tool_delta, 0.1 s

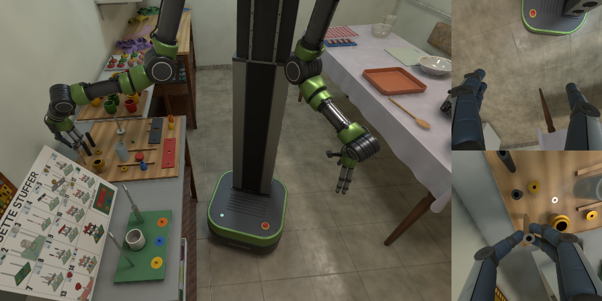R -632 678 729, 0 100 0, 99 0 -11, 7, tips 0 -12 145, 12 12 147, -12 11 146. L 450 784 639, 0 100 0, 27 0 96, 126, tips 0 75 145, 12 -74 147, -12 -74 147. Base. Camera 809, -1 70 71, 100 2 0

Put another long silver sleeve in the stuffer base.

R483536456500500496493t500507497i500493497m500495498 L500500500 B500500500
